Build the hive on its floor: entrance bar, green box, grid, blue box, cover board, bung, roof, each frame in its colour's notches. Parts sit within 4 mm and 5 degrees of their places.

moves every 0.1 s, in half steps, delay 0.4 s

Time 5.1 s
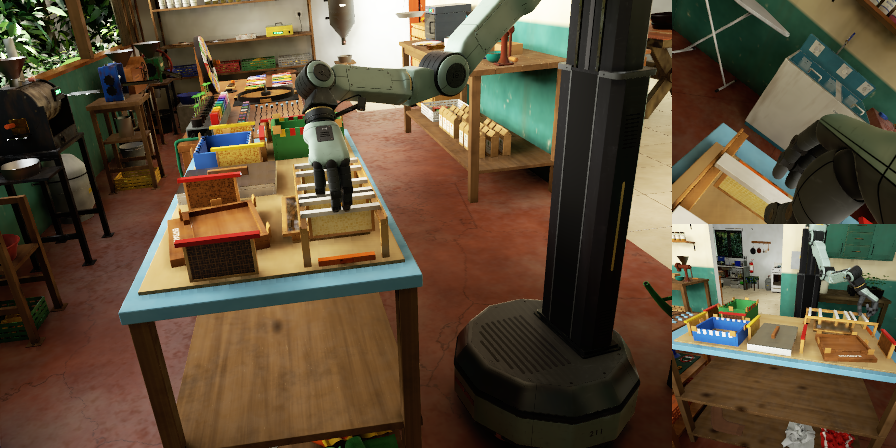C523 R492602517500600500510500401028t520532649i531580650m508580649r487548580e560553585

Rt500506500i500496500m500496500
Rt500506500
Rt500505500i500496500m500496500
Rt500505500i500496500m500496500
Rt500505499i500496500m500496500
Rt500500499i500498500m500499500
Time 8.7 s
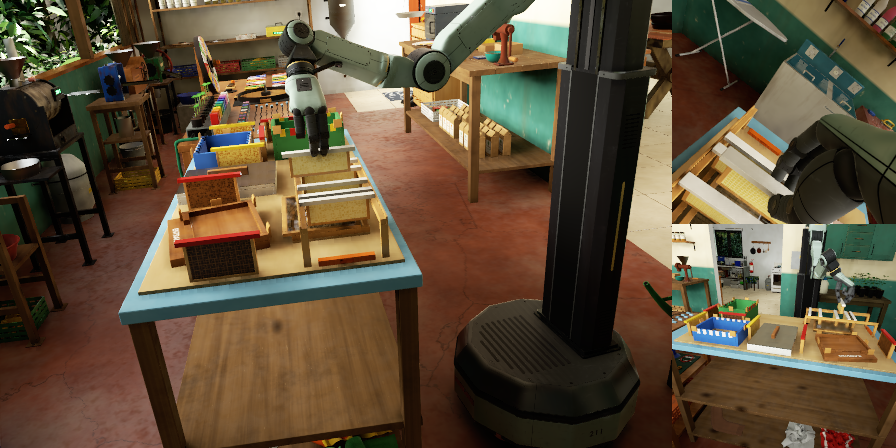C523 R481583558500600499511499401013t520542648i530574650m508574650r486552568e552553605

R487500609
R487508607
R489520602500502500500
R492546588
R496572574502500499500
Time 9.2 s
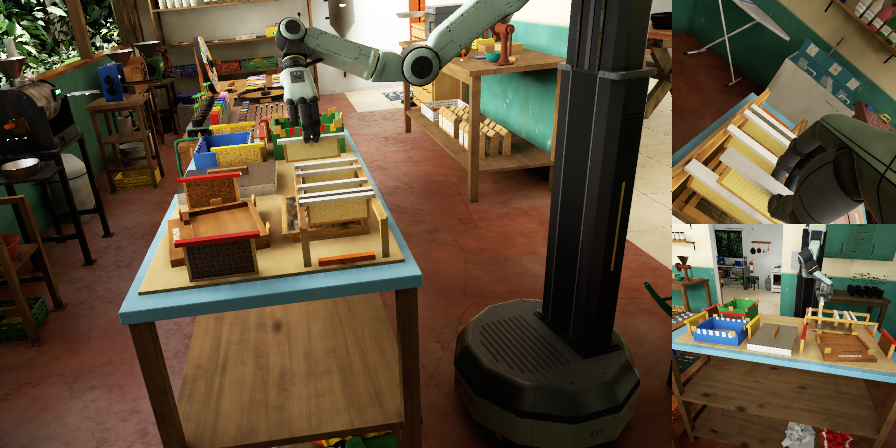C523 R476583588500600499511499401013t520542648i530574650m508574650r486552568e550552620

R498586556
R496586542
R498570529
R499546520
R499522509
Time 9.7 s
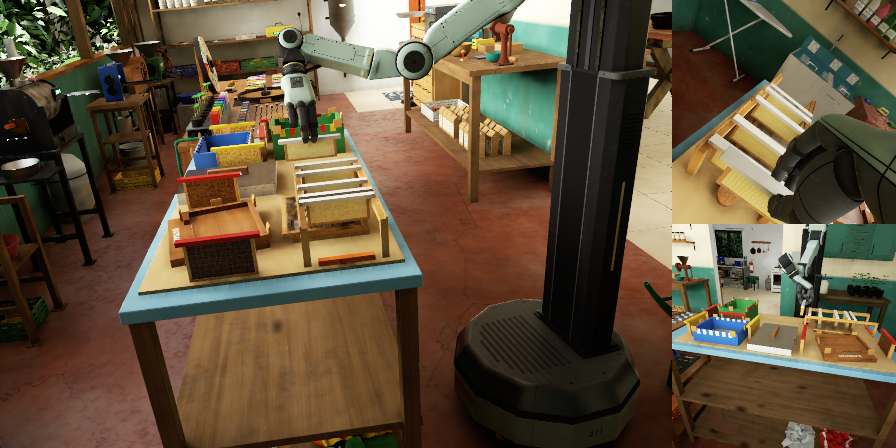C523 R473593614500600499510499401013t520542648i530574650m508574650r486552568e549550633

R501506502
hold
hold
R500506500499500503500
R501516502497498503500
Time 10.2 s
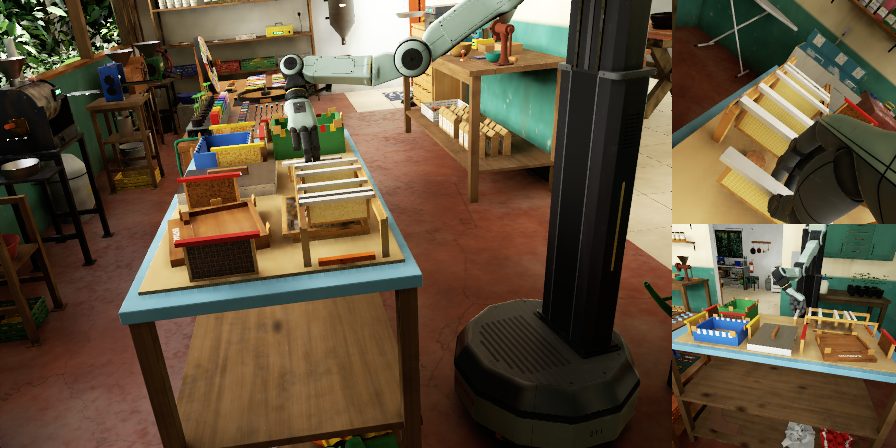C523 R473609622501600499510499401013t520542648i530574650m508574650r486552568e549549637

R501520502
R500518500
R500516500
R502516499t500511497i499493498m500494497r500500499
Rt500504499i500498499m500498499r500500499
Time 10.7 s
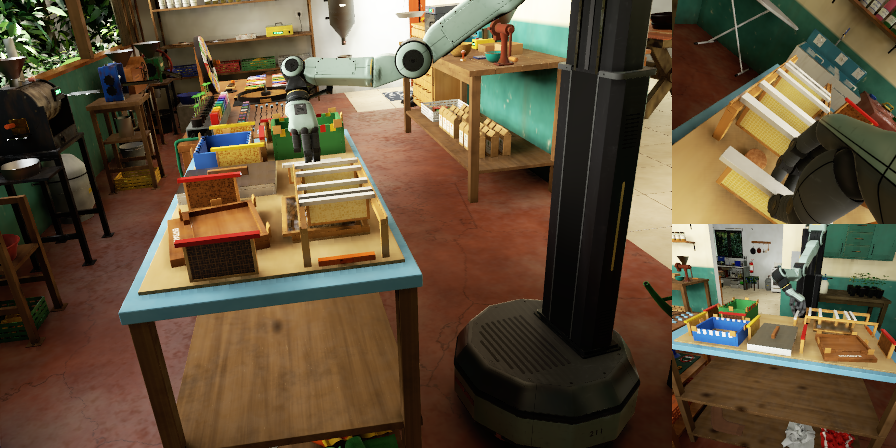C523 R473611622499600499510499401013t520542648i530574650m508574650r486552568e549549637

R500502500t500499500i500501500m500501500r500500501
Rr500500501
Ri500501500m500501500
Rt500500499i500501500m500501500
Rt500497500i500503500m500503500
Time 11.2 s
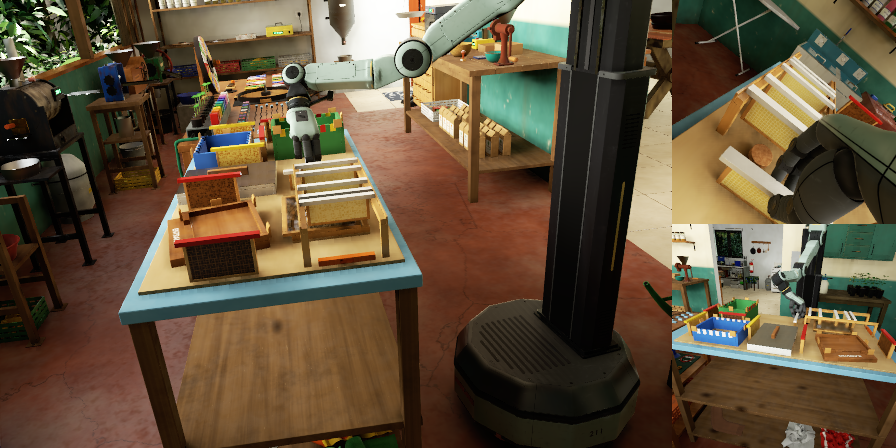C523 R473615622499600498511499401013t519541649i530574650m508574650r486552567e549549637

Rt500493500i500505500m500505500r500499503
Ri500504500m500504500r501498507
Ri500501500m500501500r501497508
Rr500498507
Rr500499504
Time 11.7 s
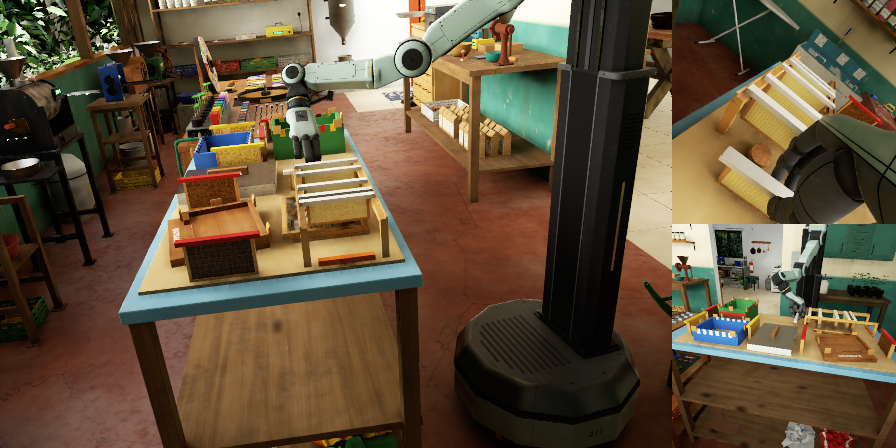C523 R473615622499600498511499401018t520539648i531576650m508576650r486552568e549549637

Rr500500503
hold
hold
R500482500
R500464500
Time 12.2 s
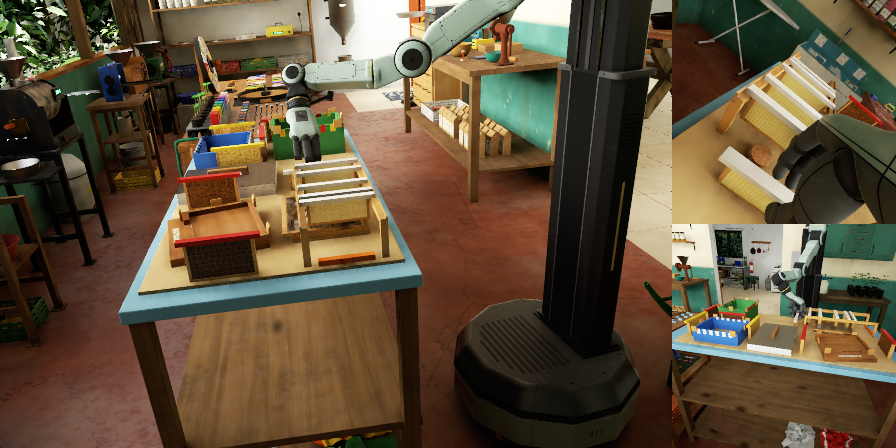C523 R473615622499600498511499401027t519533648i530579650m508579650r486548578e549549637

R500450500
R502446499
R502454499
R500468500
R500484500
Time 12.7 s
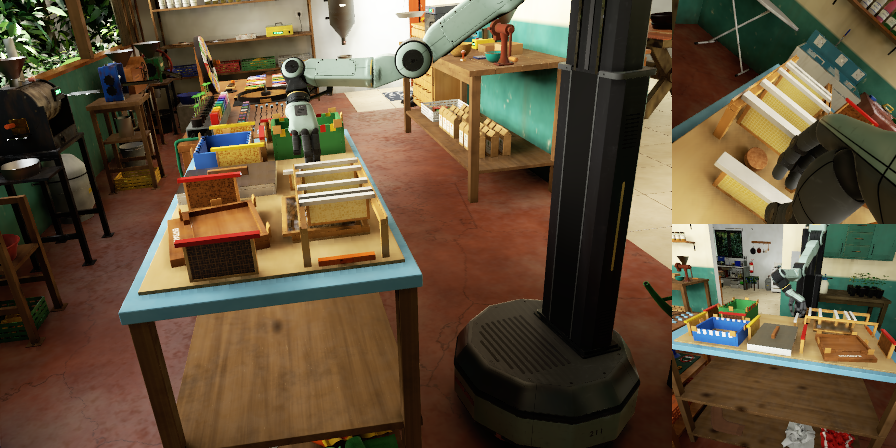C523 R473610622499600498511499401027t519533648i530579650m508579650r487548580e549549637

R500494500
hold
hold
B503500499
B511500496
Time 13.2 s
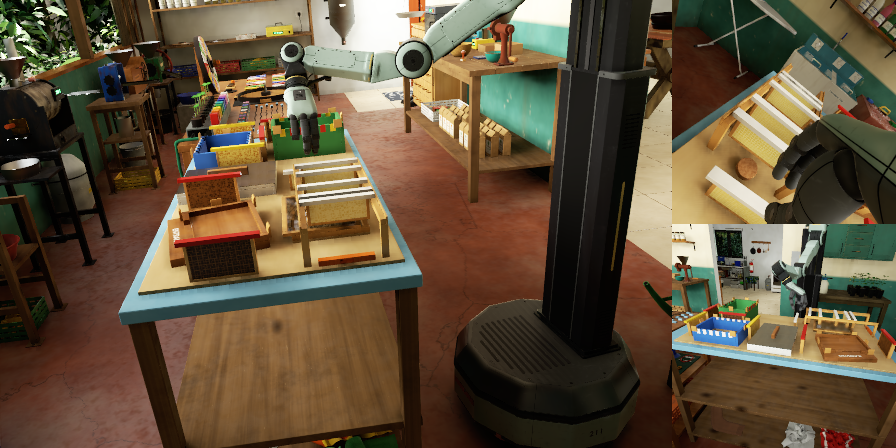C523 R473601622499600498511499401027t519533648i530579650m508579650r487548580e550550637

B523500491
B534500487
B543499483
B550499480
B555499480
B556499480
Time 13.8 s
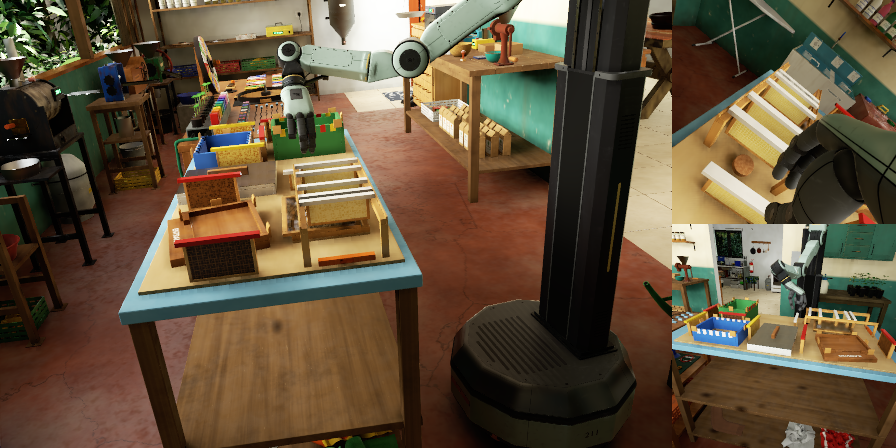C523 R469600623498600498510499400027t519533648i530579650m508579650r487548580e545550637

B555499479
B550499481
B544499484
B535499487
B524500492
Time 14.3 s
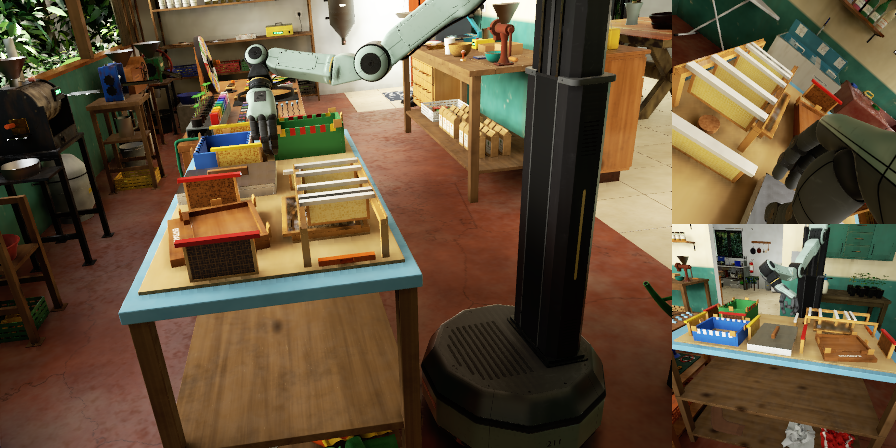C523 R442601630499600499502499400027t519533648i530579650m508579650r487548580e519550639

B512500497
hold
hold
hold
hold
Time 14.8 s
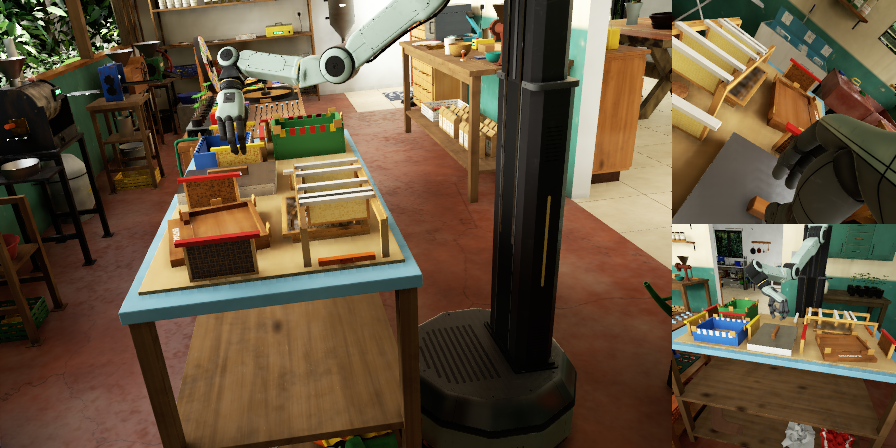C523 R420602638499600498497498400027t519533648i530579650m508579650r487548580e499549642

hold
hold
hold
R503498497t500499500i500501500m500501500
R508498476t500498500i500502500m500503500
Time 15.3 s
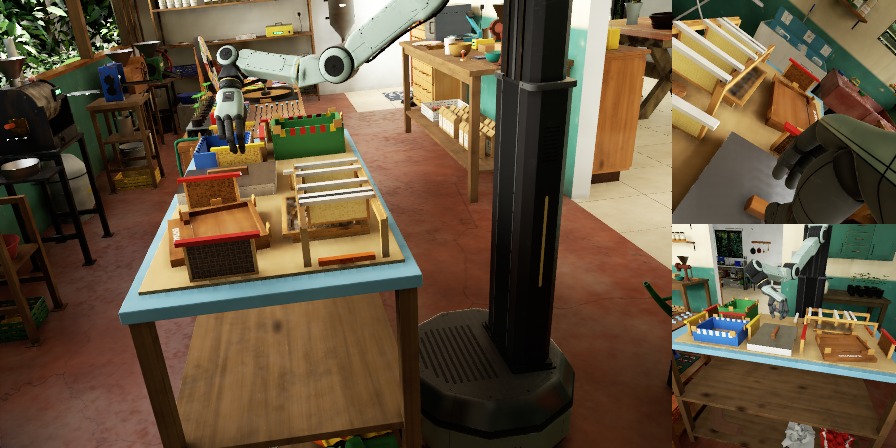C523 R420601638498600499497499400027t519533648i530579650m508579650r487548580e498550642

R515496448500498500500t500498500
R524494421
R530490403500498500500i500501500
R534490398500498500500
R536490397499496498500
